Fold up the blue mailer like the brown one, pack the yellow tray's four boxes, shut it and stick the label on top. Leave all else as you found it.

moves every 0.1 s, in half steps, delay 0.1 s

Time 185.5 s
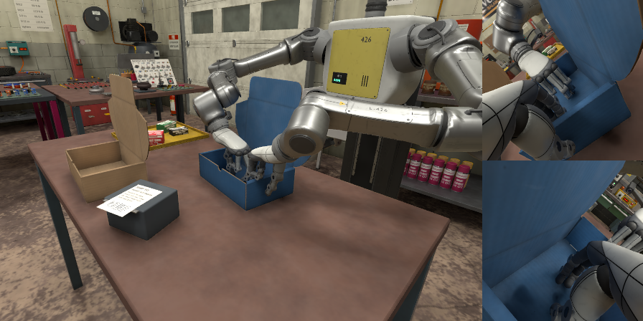C522 R497591444501600499576498435032t515528632i525575635m507578635r489544570e481525543 L514583408491599512555515418022t515469634i526430636m507430635r489457570e616532367

hold
Li499501500r500499504
hold
Lr500499503
Lt500499500m500501500r500499501
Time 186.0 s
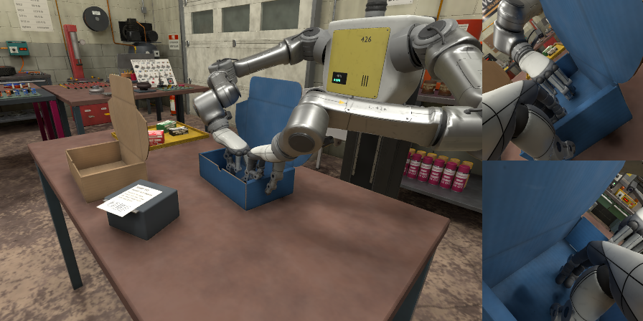C522 R497591444501600499576498435032t515528632i525575635m507578635r489544570e481525543 L514583409491599513555515418023t515469634i525430636m507430635r489457573e615532367

L500508502504500499500t501495500m500505500r500500499
L500508500510500502500
L501506496514502503500t500496499i500503499m500502499
L501506496516502504500t502480493i499510497m499506496r500500498
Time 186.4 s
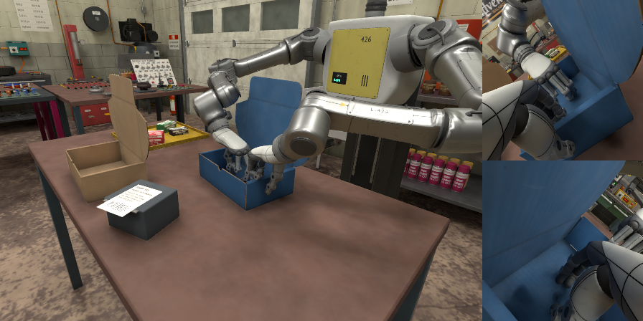C522 R497591444501600499576498435032t515528632i525575635m507578635r489544570e481525543 L514583409490598517555520419021t515469635i525431636m507433636r490457571e616533367

L501506496516500502500t504467486i498516494m499513493r500500497
L501506496516500502500t505461482i498517493m499516492r500500497
L500504500516500504500t504465483i498512495m500510495r500500497
L500504502516500504500t503466484i499509497m500508497r500500497
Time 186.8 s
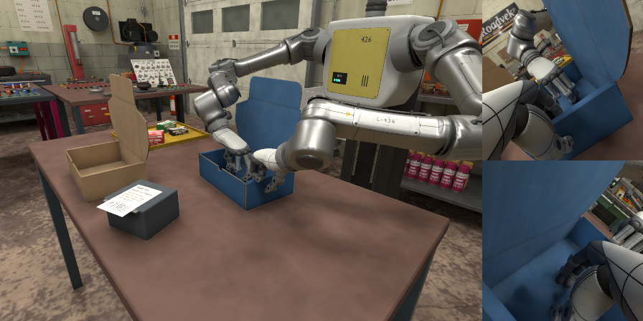C522 R497591444501600499576498435032t515528632i525574635m507578634r489544570e481525543 L515583407487595527554530421005t517462633i524441632m506441631r489456568e618536368

L500502502512500501500t503466484r500500497
Lt503467484i499511496r500500497
Lt502468484i498512495m498510495r500499497
Lt502468484
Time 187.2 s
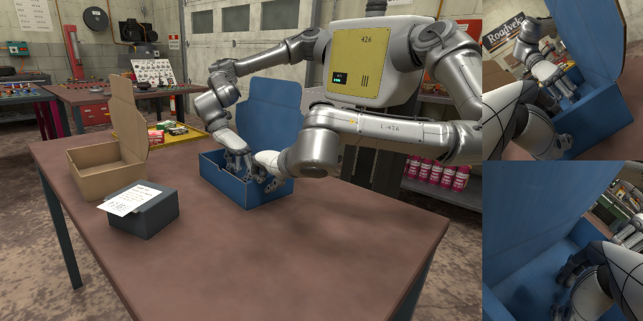C522 R497591444501600499576498435032t515528632i525574635m507578634r489544570e481525543 L515583407485593533553535423005t517460633i525439634m507439633r489455565e619538369

Lt502470485i498511495r500499497
L497506505t501476489i498508497m500506497
L497512505t500480492i499506498m501504499r500499497
L497516503500500498500t499483493i499504498m501503499
L497522503499500498500t499484494i500504499m500502500
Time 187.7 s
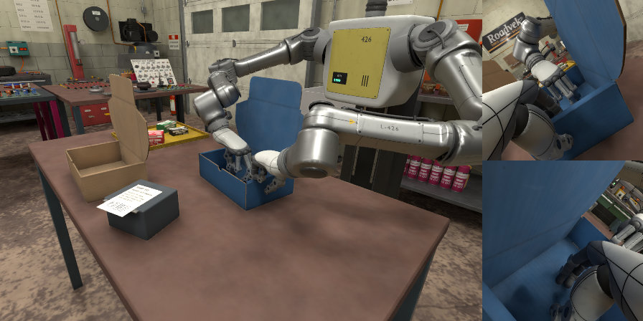C522 R497591444501600499576498435032t515528632i525574635m507578634r489544570e481525543 L515583407485593533553536423005t517460633i525439634m506439633r489454562e619538369

L498526501t498486495i499503499m500501500
L498530501t501487496m500502499
L498532501500500494500t501488496i499503499
L497534503496500491500t500489497e487498501
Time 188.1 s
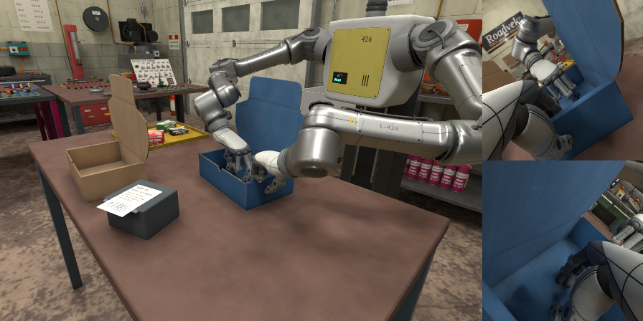C522 R497591444501600499576498435032t515528632i525574635m507578635r489544570e481525543 L515584407484594531552535422006t517460632i525438634m507438634r489452562e619538369

L497534503495498488500t500489497e487496501
L497534503495498488500t500490497
L497536503497498489500t500490497
L497538503497498489500t500491497i500503499
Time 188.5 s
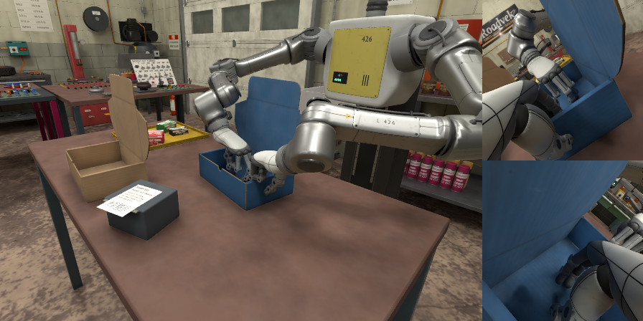C522 R497591444501600499576498435032t515528632i525574635m507578635r489544570e481525543 L514584407487596526553529420006t517459632i525438634m507438633r489452561e617536368

L497540503495500486500t500491497m499502499
L497540503495500486500t500491497
L497542503495498486500t500491497
L497542503495498486500t500491497m500502499
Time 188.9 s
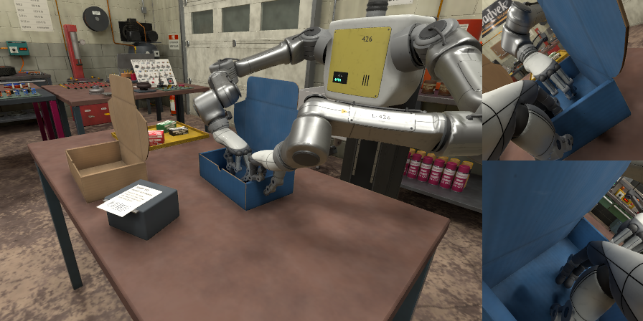C522 R497591444501600499576498435032t515528632i525574635m507578635r489544570e481525543 L514584407490597520554522419006t517460632i525438634m506438633r489453560e615534368

L499544504496500484500t500490497
L499546504498500485500t500490497
L499546504500498485500t500490497
Lt500490497
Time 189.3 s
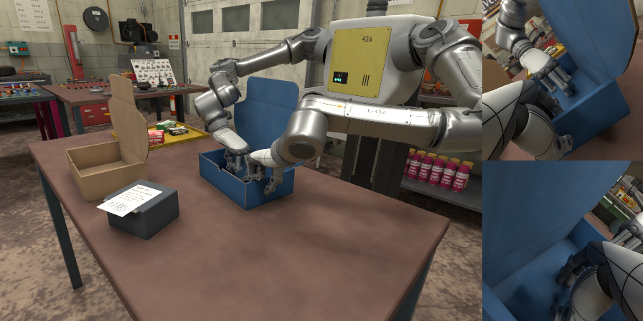C522 R498591444501600499576498435032t515528632i525574635m507578635r489544570e481525543 L514585407493599514555516418006t517460632i525438634m506438633r489453558e614532367

Lt500490497
L500546502505500489500t500490497
Lt500490497
L501544502t500491498r500500502
L500536502504500491500t500496499i500501500m500501500r500500501
L500524502504500493500t500500499i500499500m500499500
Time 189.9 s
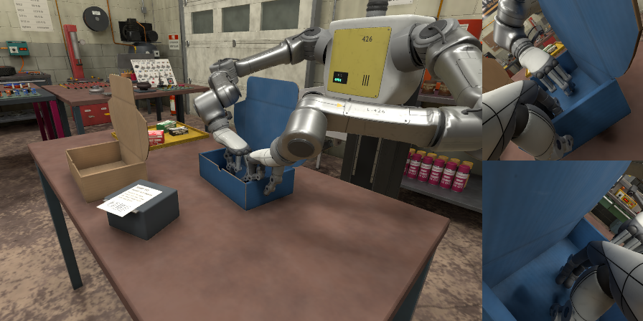C522 R498591444501600499576498435032t515528632i525574634m507578635r489544570e481525543 L514585407493599513556515418006t517461632i525439634m506439633r489454557e614532367

L500512502501500496500t500500499
L500502502500498498500t500500499i500498500m500498500r500500501
L500498500t500501500m500498500
L500498502i500498500m500498500
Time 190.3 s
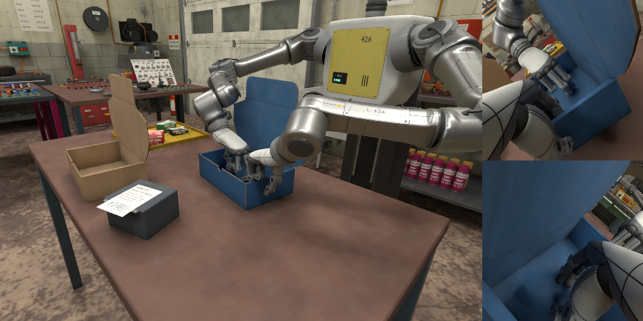C522 R497591444501600499576498435032t515528632i525575635m507578635r489544570e481525543 L514585407492599513555515418009t516463632i525438634m506438633r489453558e615532367

L497498503
L497498505
L497498505t500499500
hold
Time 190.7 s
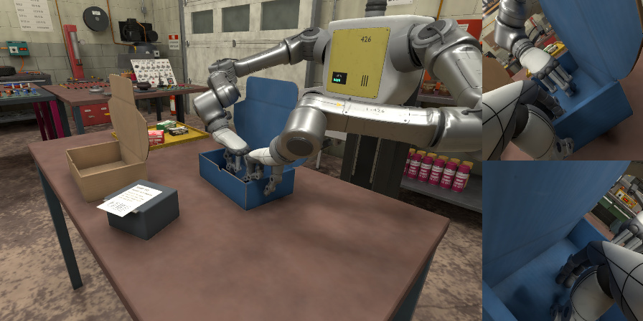C522 R497591444501600499576498435032t515529632i525575635m507578635r489544570e481525543 L513584407493599513556515419013t516465633i525436634m506436633r489454558e614532367

Lt501497499
Lt501496499
Li500499500m500499500
L500498500t500502500i500494501m500494501r500501503
L500492498t499508500i500489501m500489501r500502507
L504472501496500499500t498512501i501488501m500488502r500502508
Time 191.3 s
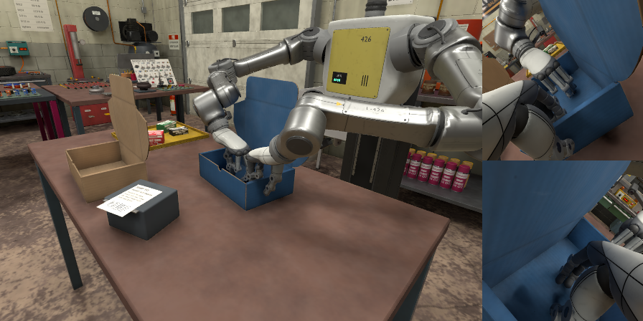C522 R497591444501600499576498435032t515528632i525575635m507578635r489544570e481525543 L513584407493599513556515419018t516467633i525433634m506432633r489454560e614532367

L507448504494500499500r500501507
L514422503491500496500t499505501i500496501m500496501r500501506e503446480
L522406501491498496500r500501505
L549416487501496502500i500499500
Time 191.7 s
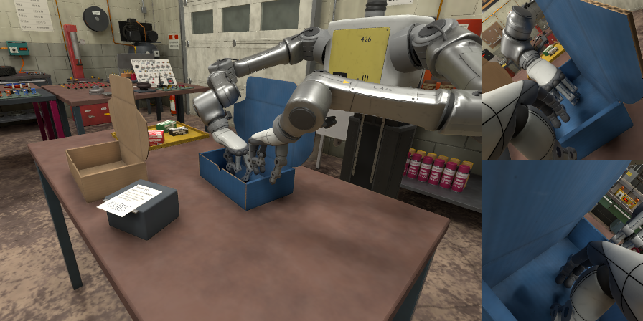C522 R497591444501600499576498435032t515528632i525575635m507578635r489544570e481525543 L516571408495600508557510418039t514477634i526422635m506422635r489456569e615525364

L577442472516496510500m500499500
L585464464521496514500
R501526504 L572476469519496513500
R499510506 L542488482513496507500
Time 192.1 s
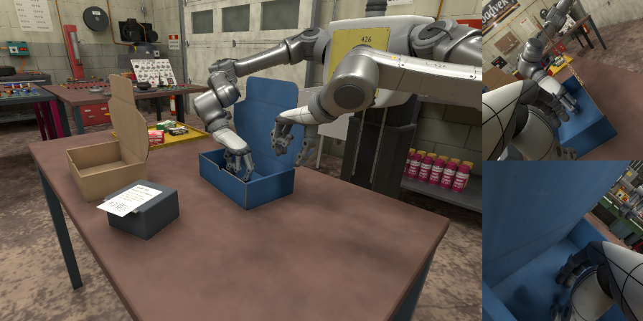C522 R497591444501600499576498435032t515528632i525574635m507578635r489544570e481525543 L530559403487598516558521421040t514477634i526422635m506421635r489457571e632517360

R499486506 L514498493
R499450506 L500502500502500499500
R499416504t499497501r500500502
R501402504
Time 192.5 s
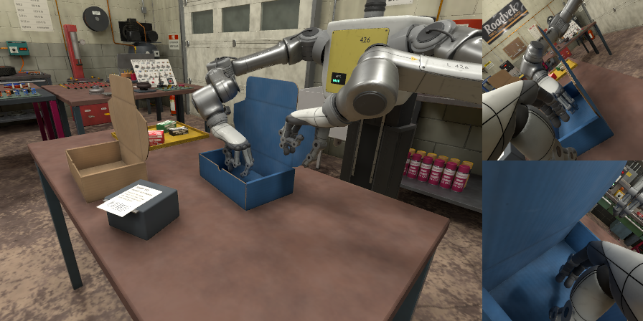C522 R497585444502600499576498435038t514524633i526578636m507579635r489544570e480523544 L533558401485597521559526423040t514477634i526422635m506421635r489457571e640517360

R501402502e488446499 L505498503
R499416504e490450499
R499434504
R499462504
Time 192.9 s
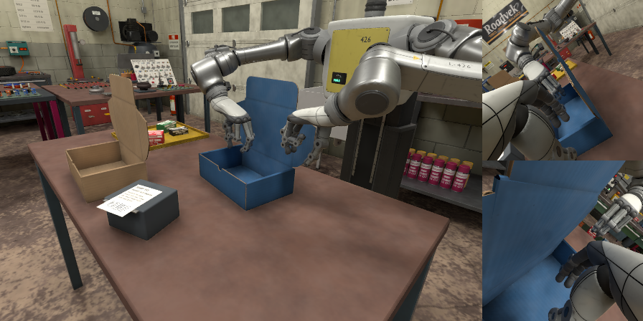C522 R497566444501600499576499435040t514523634i526578636m507579635r489544572e478512546 L534558401485597521559526423040t514477634i526422635m506421635r489457571e641516360

R500484502
hold
hold
hold
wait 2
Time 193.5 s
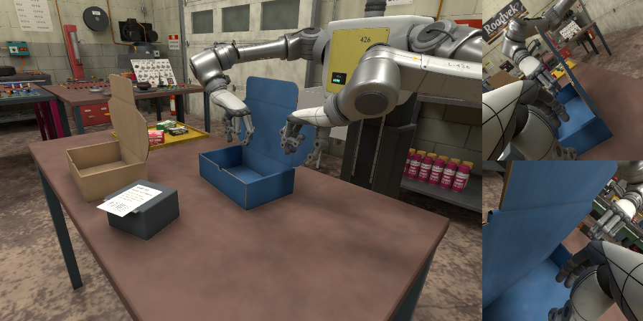C522 R497563444501600499576498435040t514523634i526578636m507579635r489544572e477509546 L534558401485597521559526423040t514477634i526422635m506421635r489457571e640516360

L503500503
hold
R501500502
L501498504
hold
Ri500501500
Rt499494501i500508502m500504501r500499503
Rt497483502i500519502m500514502r500497520
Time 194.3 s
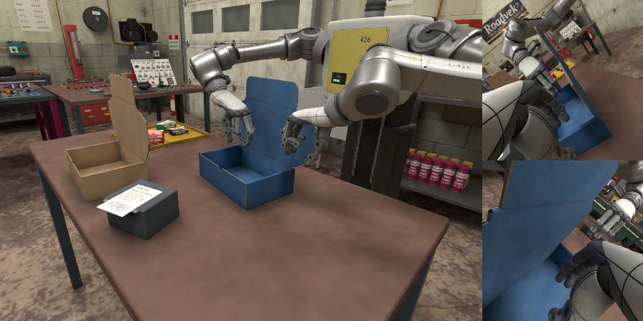C522 R497563444501600499576498435040t514523634i526578636m507579635r489544572e477509546 L534558401485597521559526423040t514477634i526422635m506421635r489457571e641516360

Rt496474500i499528500m500524502r498521549
Rt496474498i499526498m500528500r497558555
Rt497483497m500521498r498571537
Rr502546512
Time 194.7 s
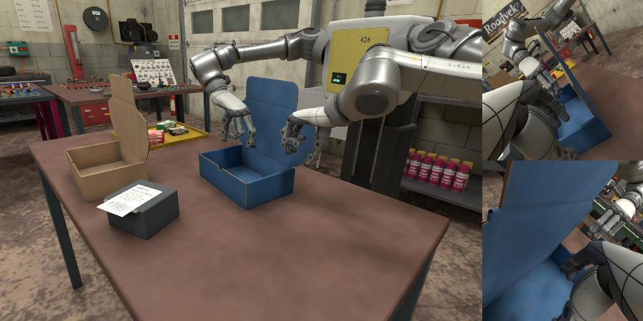C522 R497563444501600499576498435089t510499635i525607637m507601637r487561620e477509546 L534558401485597521559526423040t514477634i526422635m506421635r489457571e641516360

Rr502521499
Rr502507499
Rt500499500 B501498500
Rr500502500 B505492498
